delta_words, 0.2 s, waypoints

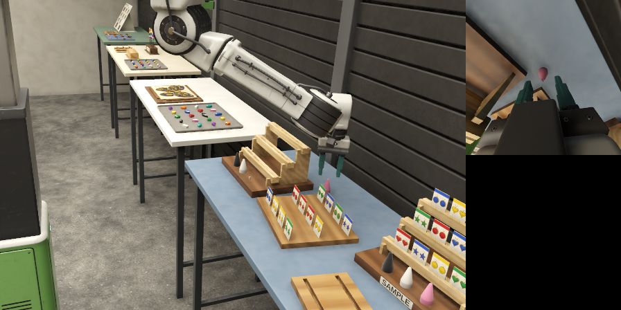R 348 594 1333, 0 100 1, 99 0 -17, 46. Base. Camera 671, 2 38 92, 100 -5 0

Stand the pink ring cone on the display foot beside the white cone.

R down 20 B500500500
